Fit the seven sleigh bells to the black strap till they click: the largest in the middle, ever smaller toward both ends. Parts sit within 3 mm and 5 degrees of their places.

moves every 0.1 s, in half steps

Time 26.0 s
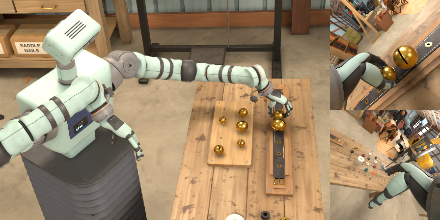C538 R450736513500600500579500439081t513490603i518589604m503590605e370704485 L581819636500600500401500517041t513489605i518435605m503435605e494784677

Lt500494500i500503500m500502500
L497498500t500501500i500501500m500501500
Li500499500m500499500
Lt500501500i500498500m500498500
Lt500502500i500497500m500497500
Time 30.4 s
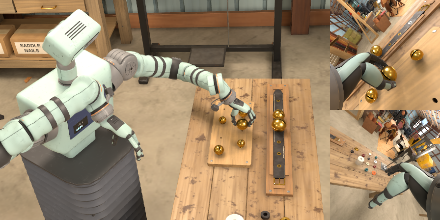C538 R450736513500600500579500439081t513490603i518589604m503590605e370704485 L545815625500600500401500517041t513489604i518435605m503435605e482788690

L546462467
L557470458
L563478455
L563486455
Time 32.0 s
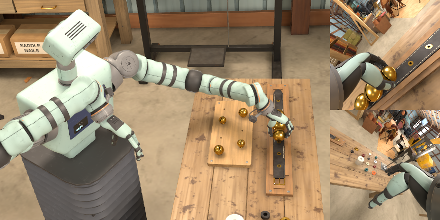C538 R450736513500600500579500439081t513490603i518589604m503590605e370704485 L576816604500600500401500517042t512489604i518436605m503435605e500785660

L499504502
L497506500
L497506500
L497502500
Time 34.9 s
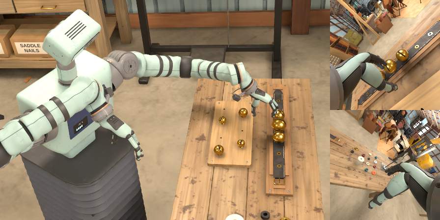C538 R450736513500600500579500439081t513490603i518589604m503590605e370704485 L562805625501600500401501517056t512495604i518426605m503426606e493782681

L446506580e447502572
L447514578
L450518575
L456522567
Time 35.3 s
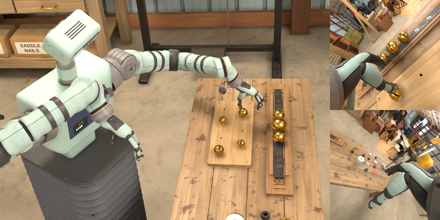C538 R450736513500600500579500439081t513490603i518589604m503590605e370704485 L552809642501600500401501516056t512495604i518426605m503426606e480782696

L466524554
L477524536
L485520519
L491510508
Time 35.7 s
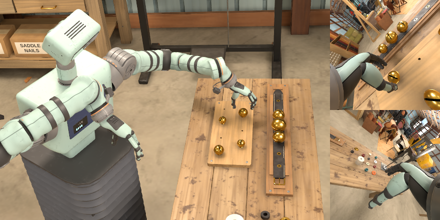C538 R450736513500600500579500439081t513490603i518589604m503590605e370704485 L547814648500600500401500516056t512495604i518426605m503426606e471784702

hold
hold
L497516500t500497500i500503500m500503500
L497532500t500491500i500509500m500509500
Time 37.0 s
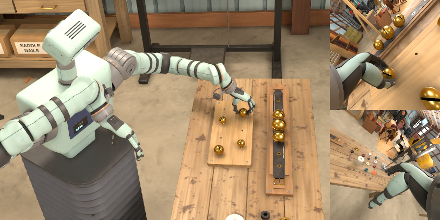C538 R450736513500600500579500439081t513490603i518589604m503590605e370704485 L547821648500600500401500516032t513484604i518439605m503439605e469788701

hold
L497496500i500508499
L497486500
L502474501
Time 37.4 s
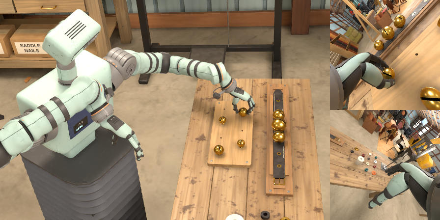C538 R450736513500600500579500439081t513490603i518589604m503590605e370704485 L547819649500600501401500516032t513484604i518440605m503439606e469787701

L522462502
L545456504
L566462506e548486471
L581474507
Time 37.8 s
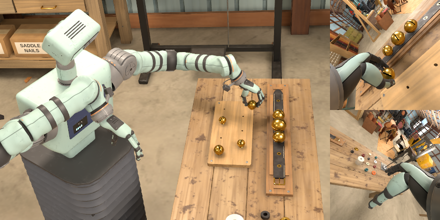C538 R450736513500600500579500439081t513490603i518589604m503590605e370704485 L559812650500600500401500516032t513484604i518440606m503439606e477783698

L588484507
L588492507500500497500
L581504507
L571516507
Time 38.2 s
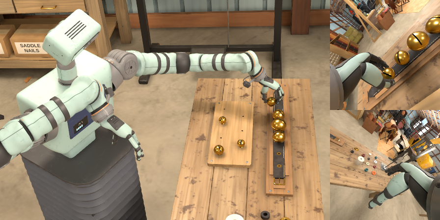C538 R450736513500600500579500439081t513490603i518589604m503590605e370704485 L578813652499600500401499516032t512484604i518440606m503439606e488781688

L548522504
L523524503
L507514501
hold
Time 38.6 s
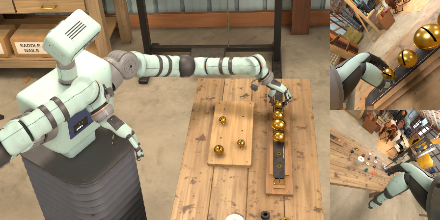C538 R450736513500600500579500439081t513490603i518589604m503590605e370704485 L584817652500600500401500516032t512484604i518440606m503439606e492782682

hold
hold
L497500500
L498504499
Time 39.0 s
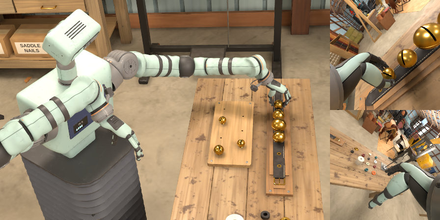C538 R450736513500600500579500439081t513490603i518589604m503590605e370704485 L584818652500600500401500516032t512484604i518440606m503439606e492782682

L498506499
L497506500
L497502500
hold
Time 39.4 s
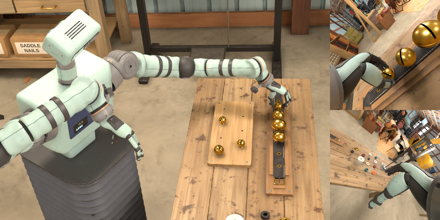C538 R450736513500600500579500439081t513490603i518589604m503590605e370704485 L584819652500600500401500516032t512484604i518440606m503439606e492783682

hold
L497498500
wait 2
Lt500495499i500503499m500502499
Lt500501500i500501500m500501500
Li500499500m500499500
Lt500501500i500498500m500498500
Lt500502500i500497500m500497500
Lt500503500i500497500m500497500
Lt500508500i500491500m500491500
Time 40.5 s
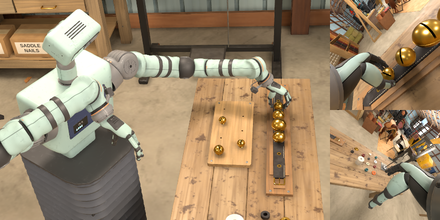C538 R450736513500600500579500439081t513490603i518589604m503590605e370704485 L584820652500600500401500516038t512487604i519437605m503436606e492783682

Lt500509500i499489500m500490500
Lt500506500
Li499496500
hold
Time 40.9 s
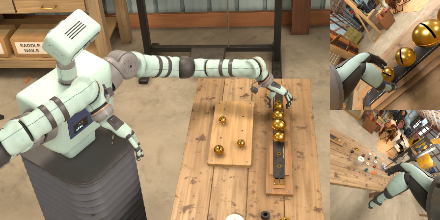C538 R450736513500600500579500439081t513490603i518589604m503590605e370704485 L584820652500600500401500516056t512495604i517426606m503426606e492783682

hold
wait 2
L497488500
L496476499
L489462491
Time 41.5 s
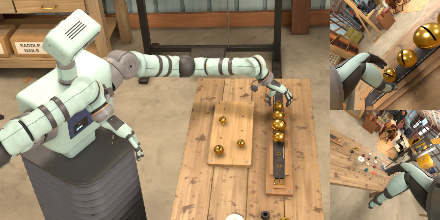C538 R450736513500600500579500439081t513490603i518589604m503590605e370704485 L583817652501600500401500516056t512495604i517426606m503426606e492782682

L476450482
L456450466
L435458447
L420470436
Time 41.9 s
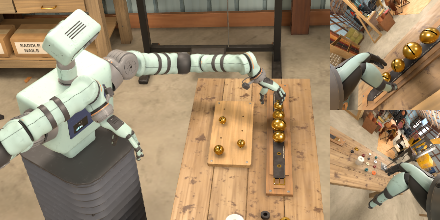C538 R450736513500600500579500439081t513490603i518589604m503590605e370704485 L573808643501600500401501516056t512495604i517426606m503426606e490780686

L416480432
L417488431e492512501
L415492430e496516495
L414496431e500514490
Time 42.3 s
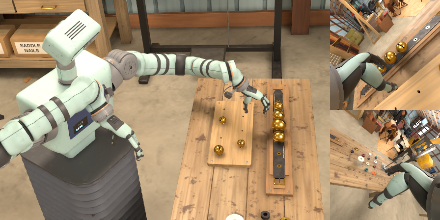C538 R450736513500600500579500439081t513490603i518589604m503590605e370704485 L555806628501600501401501516056t512495604i517426606m503426606e487783688

L416500432e504514485
L417502431e507514478
L415506430e509518469
L415508430
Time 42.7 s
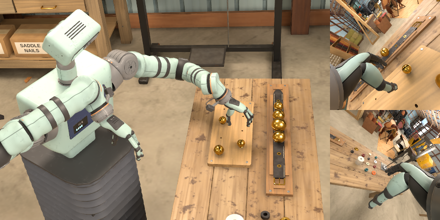C538 R450736513500600500579500439081t513490603i518589604m503590605e370704485 L537807612501600500401501516056t512495604i517426606m503426606e488786684

L415512430500502503500
L422514437
L433516446
L449518458
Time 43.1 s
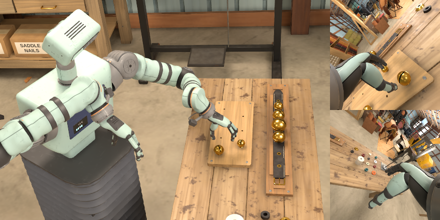C538 R450736513500600500579500439081t513490603i518589604m503590605e370704485 L522811599501600501401501516056t512495604i517426606m503426606e490791674

L465520473
L480514487
L491504495
hold
hold
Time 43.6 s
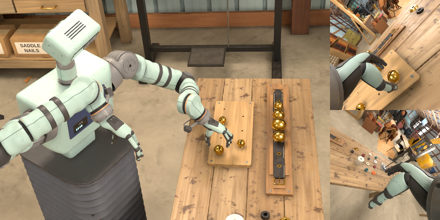C538 R450736513500600500579500439081t513490603i518589604m503590605e370704485 L518814596500600501401500516056t512495604i517426606m503426606e490794671

L499516502t500496501i500501500m500503500
L499532502t500490501i500507500m500508500
L499530502t500487500i500511500m500512500
L497518500i500511500m500512500
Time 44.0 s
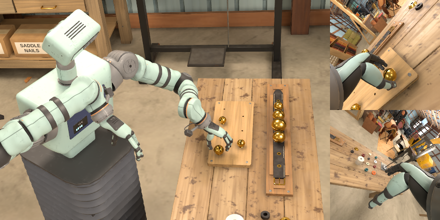C538 R450736513500600500579500439081t513490603i518589604m503590605e370704485 L518819596500600501401500516047t512490605i517430606m503431606e488796672

L497508500t500492500i500510500m500506500
Lt500502500m500501500
Lt501498499i500502499m500502499
Lt501493499i500504499m500503499
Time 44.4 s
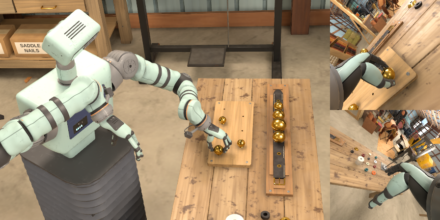C538 R450736513500600500579500439081t513490603i518589604m503590605e370704485 L518821596500600501401500516035t512485605i518438606m503438606e487796672

Lt501488498i500506499m500504499
Li500506499
Lt501488498i500508499m501505499
Lm501506499
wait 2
L499486502
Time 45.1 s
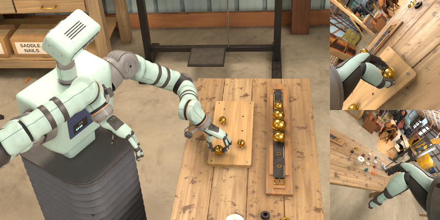C538 R450736513500600500579500439081t513490603i518589604m503590605e370704485 L518821596500600501401500516032t513484605i518439606m504439606e487796672

L503474500
L522464497
L546462493
L566468490
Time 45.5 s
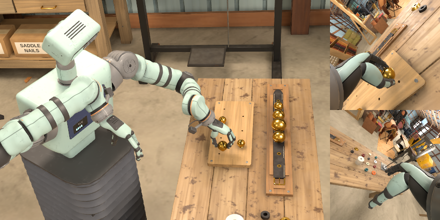C538 R450736513500600500579500439081t513490603i518589604m503590605e370704485 L524815595500600501401500516032t513484605i518439606m504439606e491793670

L579476490
L584482489498500499500
L584486489
L584490489
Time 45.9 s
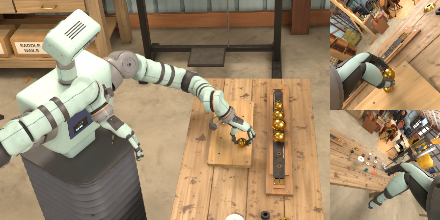C538 R450736513500600500579500439081t513490603i518589604m503590605e370704485 L540811593499600500401499516032t513484605i518439606m504439606e496788665

L584494489
L584500489
L584504489
L579510490
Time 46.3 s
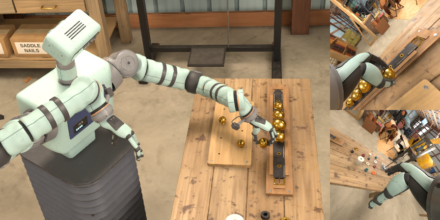C538 R450736513500600500579500439081t513490603i518589604m503590605e370704485 L561812591499600500401499516032t513484605i518439606m504439606e501785657

L569516490
L546520493
L524520496
L508512499
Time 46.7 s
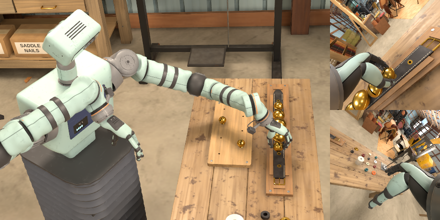C538 R450736513500600500579500439081t513490603i518589604m503590605e370704485 L572816589499600500401499516032t513484605i518439606m504439606e503783650

hold
hold
hold
L499500502
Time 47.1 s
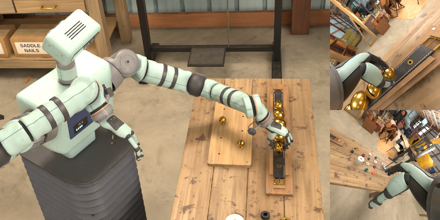C538 R450736513500600500579500439081t513490603i518589604m503590605e370704485 L573817589500600500401500516032t513484605i518439606m504439606e502783650

L499504502
L497508500
L497508500
hold
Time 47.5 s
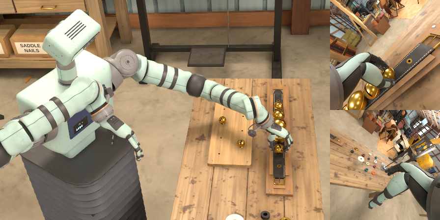C538 R450736513500600500579500439081t513490603i518589604m503590605e370704485 L573819589500600500401500516032t513484605i518439606m504439606e502784650

hold
hold
Lt501494499i499503499m500502499
Lt500499500i500501500m500501500
L497498500t500501500i500499500m500499500
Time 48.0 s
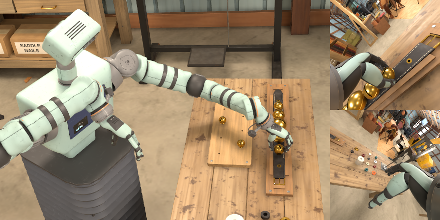C538 R450736513500600500579500439081t513490603i518589604m503590605e370704485 L573819589500600500401500516034t513485605i518438606m504438606e502784650

Lt500502500i500498500m500498500
Lt500502500i500498500m500497500
Lt500503500i500497500m500497500
Lt500507500i500492500m500493500
Lt500505500
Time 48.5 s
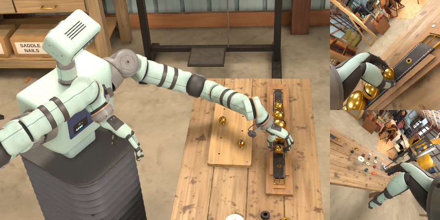C538 R450736513500600500579500439081t513490603i518589604m503590605e370704485 L573820589500600500401500516042t513488605i518434606m504434606e502784650

Li500495500
hold
hold
hold
L499488502
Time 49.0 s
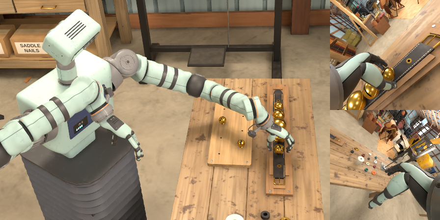C538 R450736513500600500579500439081t513490603i518589604m503590605e370704485 L573820589500600500401500516049t513491605i518429606m504430606e502784650

L499476502
L490464507
L477456523
L461458543
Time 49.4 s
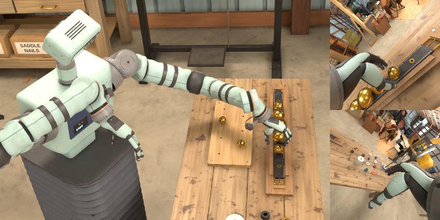C538 R450736513500600500579500439081t513490603i518589604m503590605e370704485 L570812592500600500401500516049t513491605i518429606m504430606e502783654

L444466563
L434476573
L431484576
L430490577
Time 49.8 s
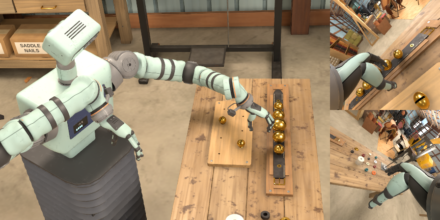C538 R450736513500600500579500439081t513490603i518589604m503590605e370704485 L556808608501600500401501517049t513492605i518429606m504430606e497783672

L429494576
L429500576
L430502577
L430506577
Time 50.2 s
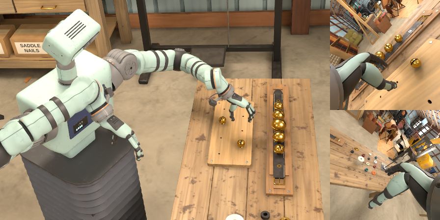C538 R450736513500600500579500439081t513490603i518589604m503590605e370704485 L541808624501600500401501517049t513492605i518429606m504430606e486779692

L430512575
L436516570e428500561
L446520560
L459522544
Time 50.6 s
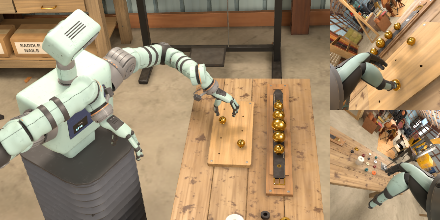C538 R450736513500600500579500439081t513490603i518589604m503590605e370704485 L528812638501600500401501517049t513492605i518429606m504430606e470779706

L475522526
L487518513
L494508505
hold
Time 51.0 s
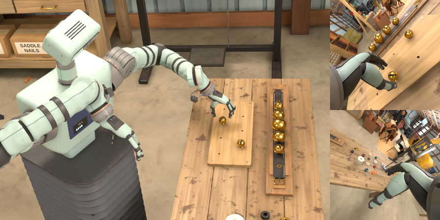C538 R450736513500600500579500439081t513490603i518589604m503590605e370704485 L526816641500600500401500517049t513492605i518429606m504430606e464780708

hold
L497512500t500497500i500501500m500503500
L497526500t500492500i500507500m500509500
L497524500t500488500i500510500m500513500
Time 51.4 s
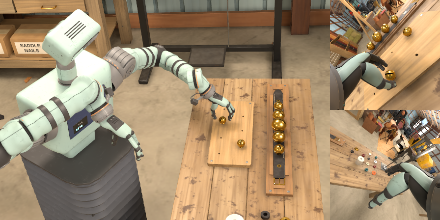C538 R450736513500600500579500439081t513490603i518589604m503590605e370704485 L525820641500600500401500517041t513487605i518433606m504435606e463782708

L499516502t500489500i500511500m500513500
Lt500490500i500509500m500506500
L497500500t500496499i500507499m500504499
Lt500498499i499503499
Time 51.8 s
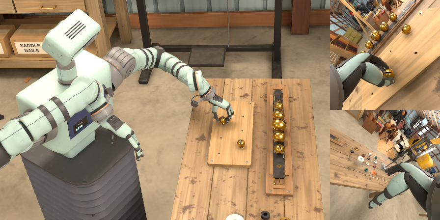C538 R450736513500600500579500439081t513490603i518589604m503590605e370704485 L526822641500600500401500517025t513480605i518442606m504443606e462783708

Lt500494498i499504498m500504498
Lt501493498
hold
hold
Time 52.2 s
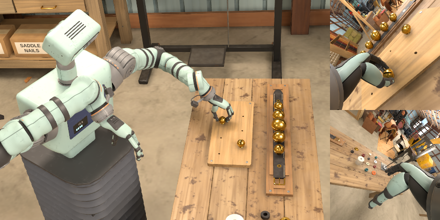C538 R450736513500600500579500439081t513490603i518589604m503590605e370704485 L526822641500600500401500517025t513480604i517442605m503443605e462783708

L497484500t500493499i500503500
L502472501
L521466509
L545464520
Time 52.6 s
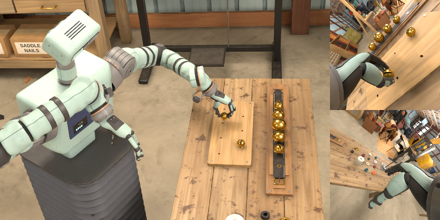C538 R450736513500600500579500439081t513490603i518589604m503590605e370704485 L529816642500600500401500517025t513480604i518442605m503443605e464781708

L564470529
L574478535
L577484537t500492498i500505499
L577486537t500490498m500504499
